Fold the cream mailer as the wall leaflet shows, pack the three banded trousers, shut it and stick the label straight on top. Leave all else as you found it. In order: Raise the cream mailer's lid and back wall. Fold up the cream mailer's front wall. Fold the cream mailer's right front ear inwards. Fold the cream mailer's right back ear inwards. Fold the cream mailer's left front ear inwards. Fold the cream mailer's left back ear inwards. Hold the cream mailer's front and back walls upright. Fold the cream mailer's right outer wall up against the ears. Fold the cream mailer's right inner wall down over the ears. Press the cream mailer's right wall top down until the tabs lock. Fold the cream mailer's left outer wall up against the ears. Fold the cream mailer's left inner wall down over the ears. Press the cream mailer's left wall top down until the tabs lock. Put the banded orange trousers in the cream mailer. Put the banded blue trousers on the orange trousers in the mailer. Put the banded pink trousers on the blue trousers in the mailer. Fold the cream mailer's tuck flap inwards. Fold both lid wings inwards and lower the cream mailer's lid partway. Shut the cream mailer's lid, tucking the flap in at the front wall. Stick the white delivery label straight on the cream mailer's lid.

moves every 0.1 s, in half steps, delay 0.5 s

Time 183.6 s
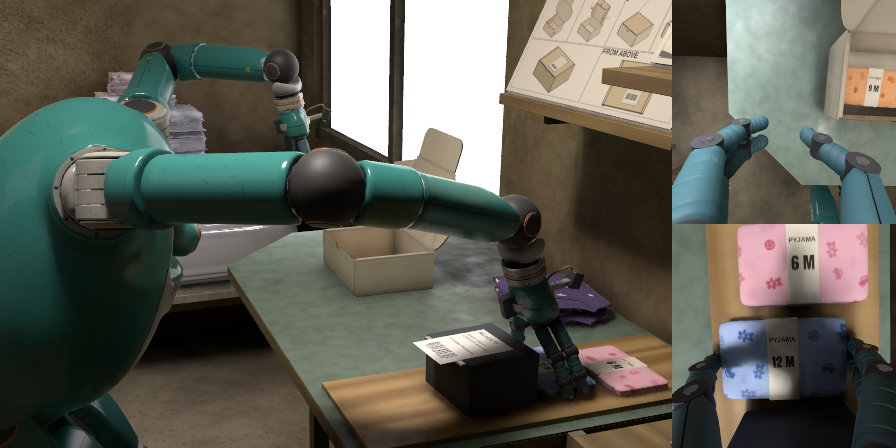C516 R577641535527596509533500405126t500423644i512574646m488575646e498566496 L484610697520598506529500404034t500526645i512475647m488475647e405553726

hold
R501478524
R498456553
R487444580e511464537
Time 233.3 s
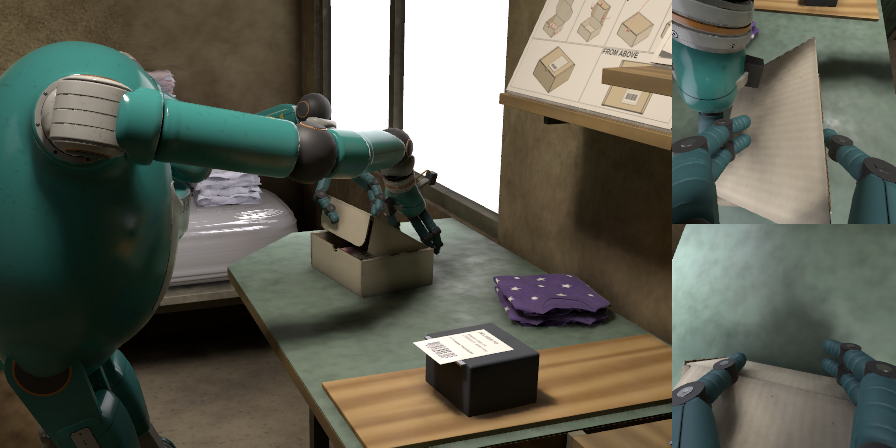C516 R540635663523589540563518424084t500449645i512550646m488550647e490573576 L510619657536576446412508453077t500549645i512456647m488455647e428596727

Rt500498500 Lt500493500
hold
hold
Lt500494500
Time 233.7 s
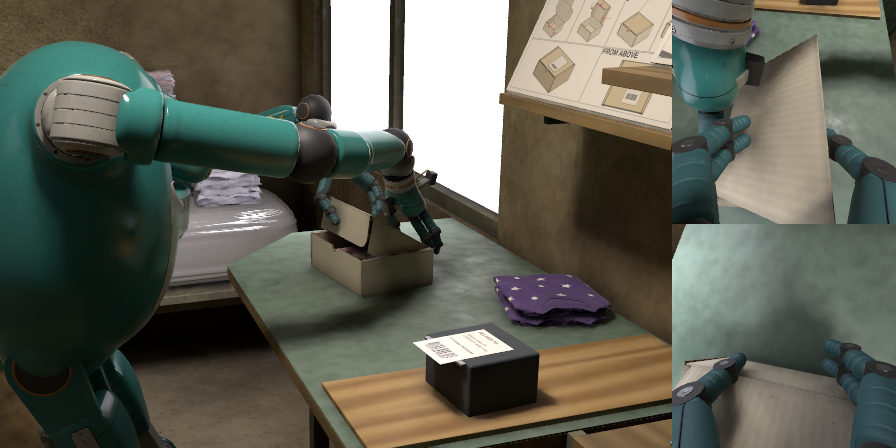C516 R540635663523589540563518425084t500449645i512550646m488550647e490572576 L510619657536576446412508453075t500548645i512456647m488455647e428596727

L502502502
L502506502503498495500t500494500
Rt500499500 L500512500504498491500
Rm500501500 L498514500506500491500
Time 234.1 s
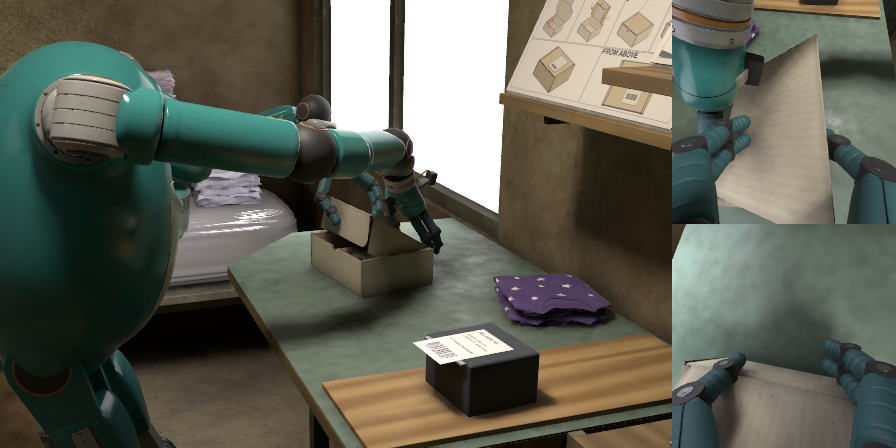C516 R540635663523589540563518425084t500449646i512550646m488550647e490572576 L510619657536576446412508453074t500546645i512456647m488455647e428596727

L498514500506500491500
L498516498506498491500m500501500
L495518497506498491500
L493518497504500491500t500497500
L493518497504500491500
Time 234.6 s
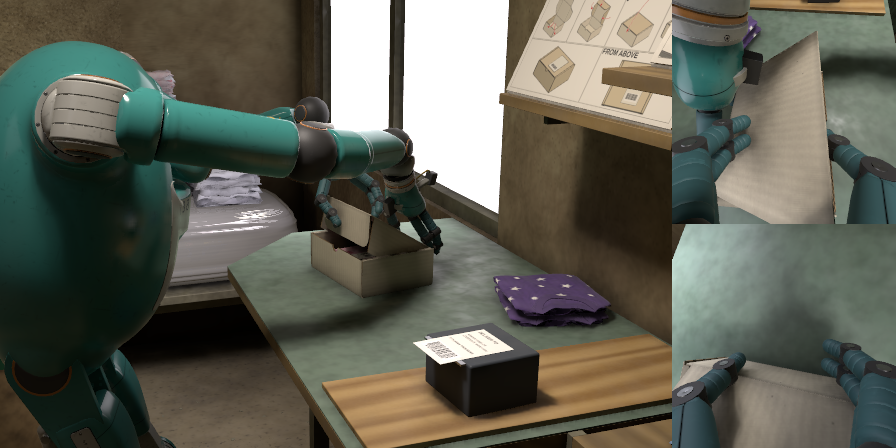C516 R540635663523589540563518425084t500449646i512550646m488550647e490572576 L509621657539576448413513452073t500545645i512456647m488455647e426597727

L493516497505500493500m500504501
L493514497503500495500t500498501
L498510498502500498500m500506501
L498504498t500498500m500508500
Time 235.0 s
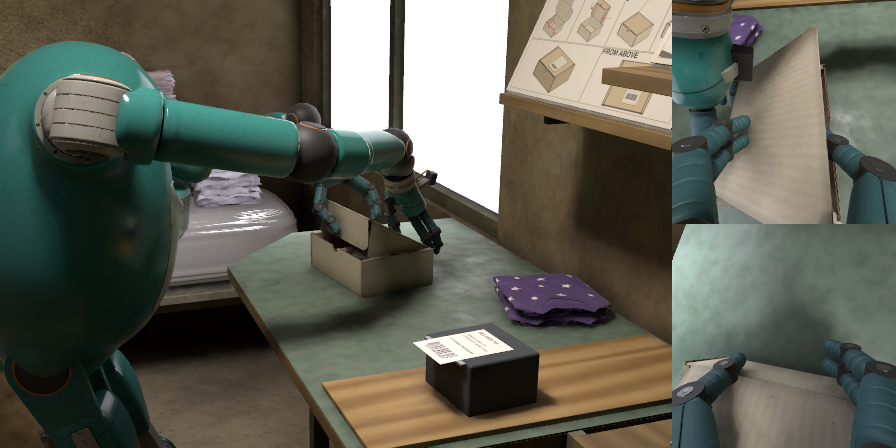C516 R540635663523589540563518425084t500449646i512550646m488550647e490572576 L509623656546575452414522453073t500544645i512456647m488453646e423599727

L493498495494498509500t500498500m500509500
L489492494489498518500t500497499i500502500m500504500
L488492492486500525500i500503500
R504494499t500501500 L491496494485500527500m500505501
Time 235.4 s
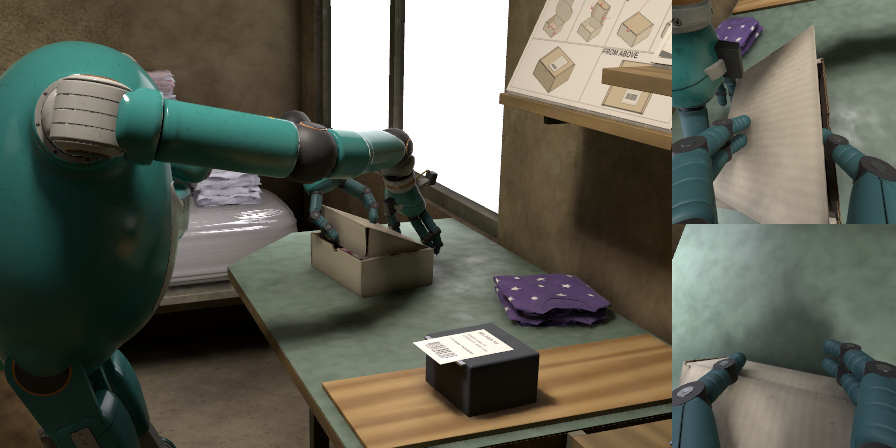C516 R540635663523589540563518425084t500449646i512550646m488550647e490573576 L507625656550573454416529454075t500545646i512456647m488451647e421600727

R513472495 L491506494486500525500t500498500m500507501
R524448487500498500500i500499500 L489516494488502523500t500497500e508510490
R526434465498498502500t500504500i500497500m500497500 L488524492491502518500
R526432442497502507500t500503500i500496500 L488526492
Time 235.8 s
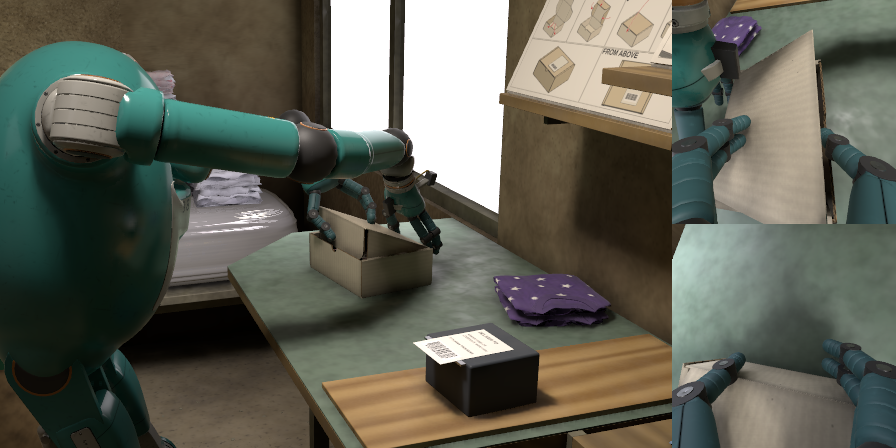C516 R540635663523589540563518425085t500448646i512550646m488550647e490573576 L506624655545575451414520452076t500546646i512456647m488448646e422599727

R524444422496504513500t500504500i500495500m500495500 L491518496t500503500i500497500
R520460413495506517500t500507500i500491500m500491500 L495506497m500510500
R518472413496508519500t500510500i500495500m500490500 L495478497502500500500m500511500
R516476415496510519500i500492500 L494448499503496495500t500497500i500503500m500506500
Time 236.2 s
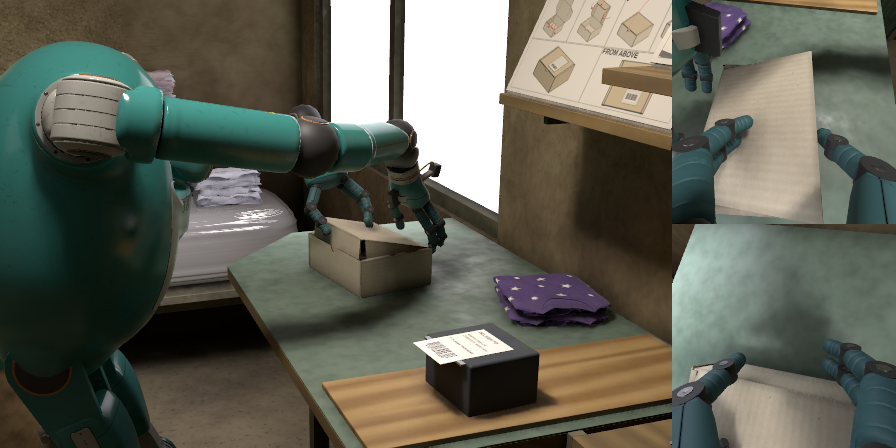C516 R543627661522589540564517425084t500449646i512550646m488550647e492567573 L504625654533576444412503452075t500543645i512458647m488445646e424599726

R508474417497514519500t500508500m500495500 L498432511506476499500m500506500
R498474415500520520500t500507500i500491500m500492500e506498434 L498438523508456511500i500503500m500502500
R477476413505534524500t500507500i500492500 L498454531504444520500t500497500i500503500m500503500
R459478412507546525500t500503500i500497500m500497500 L501472535498436523500t500491500i500509500m500509500e516486501
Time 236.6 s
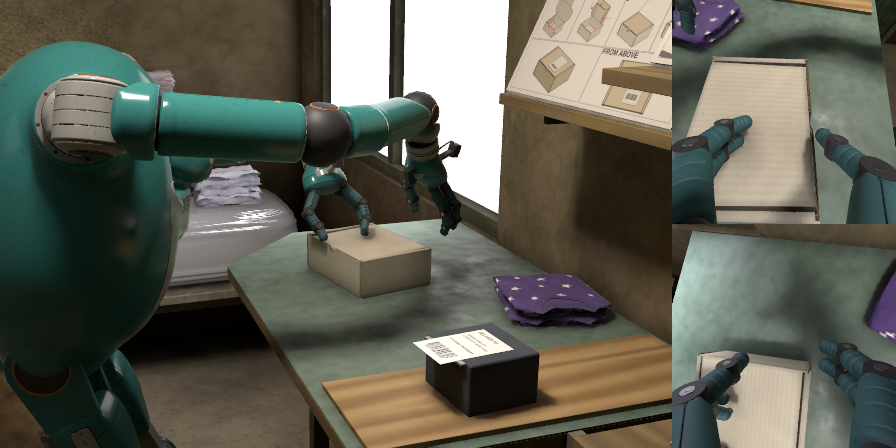C516 R548616643515592536559521422071t500455646i512543646m488543647e496562560 L502627653531577444412501452074t500545645i512456647m488452646e424599726

R443480415509554527500t500503500i500498500m500497500 L501482536495432527500t500498500i500501500m500502500e519492494
R435482425511556526500t500509500i500490500m500490500 L501486535493430530500t500497500i500503500m500503500
R440486440510550520500t500512500i500488500m500488500 L501490536492430530500t500494500i500506500m500506500
R451494456507538517500t500502500i500499500m500499500 L501496536492432532500t500488500i500512500m500512500
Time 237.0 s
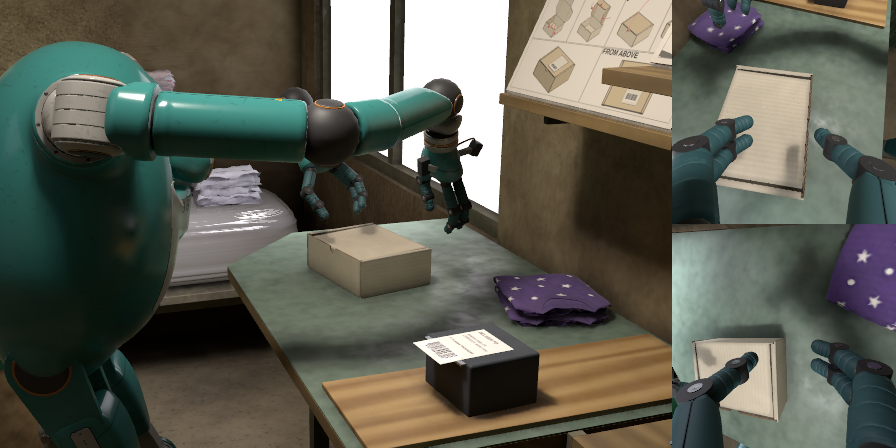C516 R549610625506594535544529415053t500465646i512535646m488535647e498561544 L502613657540580456425501434066t500542645i512459647m488458646e427592729

R472496479504522511500t500504499i500497499m500497499 L503496538492432532500t500488500i500512500m500512500
Rt500503500i500496500m500496500 L505496538492434530500t500488500i500513500m500512500e523466504
Rt500504499i500497499m500497499 L505498536490438531500t500488500i500513500m500512500e515446515
Rt500503500i500498500m500498500 L505496536491444528500t500495500i500507500m500512500e511446514
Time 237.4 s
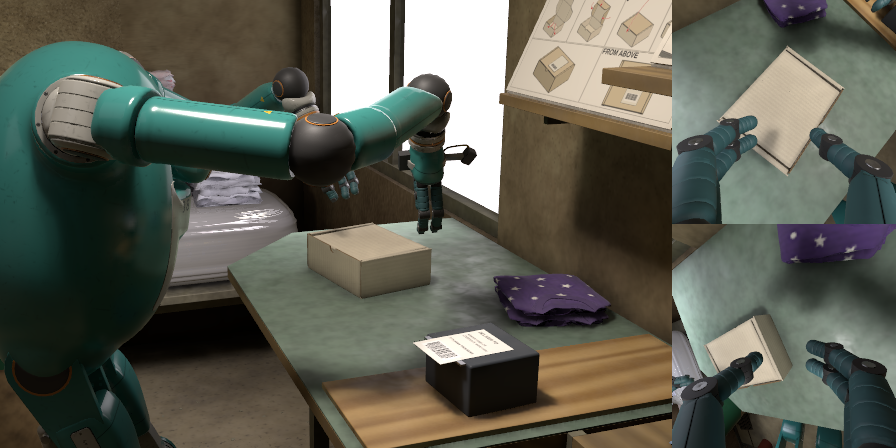C516 R536605607505592540501540408039t500472646i512528647m488528647e493562520 L502609665541588474469487406057t500537645i512463647m488462646e431590728

Rt500501500i500498500m500498500 L502498522495464517500t500495500i500506500m500505500e505468507
Rt500502500i500499500 Lt500499500i500501500
Rt500502500i500498500m500498500 Lt500496499i500504499m500501499
Rt500501500i500499500 Lt500498500i500502500m500503500
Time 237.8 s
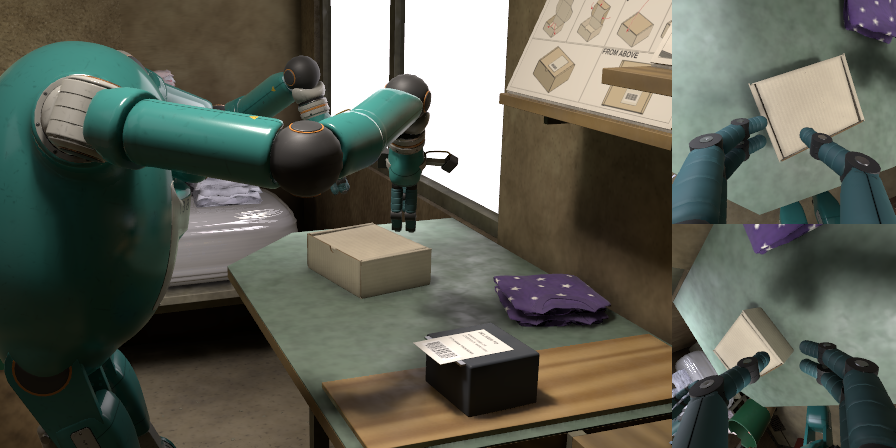C516 R531605603505591542486542410028t500478645i512523646m488523646e492562515 L503609674529595486523479405029t500523646i512477647m488476647e436583729

R500500500t500499500 Lt500497499i500503499m500503499 B499500500
Lt500498499i500503499 B491498498
Lt500500501i500501500m500501500 B477495494
Lt500501501i500499501m500500501 B462492489
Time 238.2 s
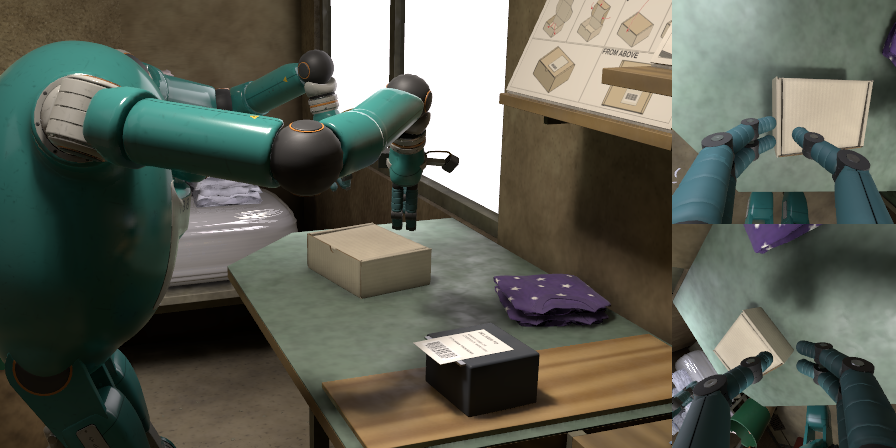C516 R531605603505591542486542410023t500480645i512521646m488520646e492562515 L503609678522597489545480413016t500517645i512484647m488484646e437578730

Li500499501 B453491487
Li500499500 B451490487
L500500502 B458491489
B471494492
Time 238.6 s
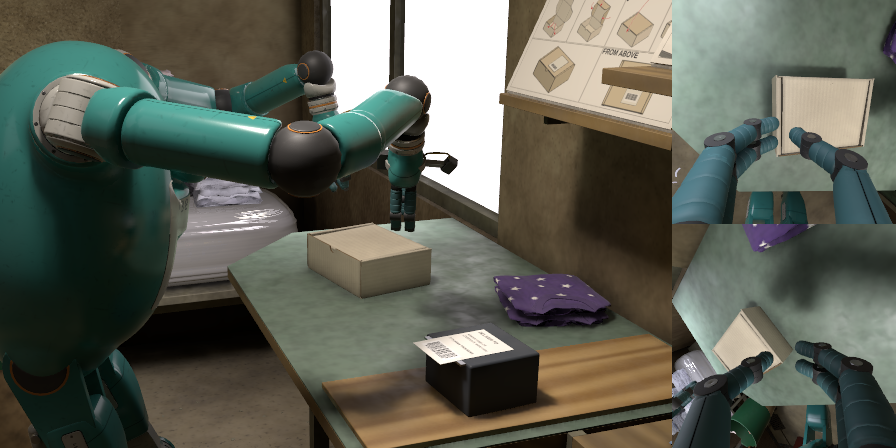C516 R528606601504591541485542410024t500479645i512520646m488520646e487562513 L500609676521597488544480413010t500514645i512487646m488486646e434579728

B488498497
hold
hold
hold
